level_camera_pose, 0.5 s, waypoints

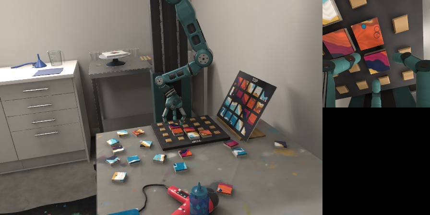R 39 640 1382, 1 100 0, -83 1 55, 70, tips 0 -43 152, 37 22 152, -37 22 152. Base. Camera 705, -2 37 93, 100 6 0
R510660596501600500417501555070t500500500i500500500m500500500 B500500500

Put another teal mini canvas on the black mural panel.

R476658563500600500412500547071i501500500
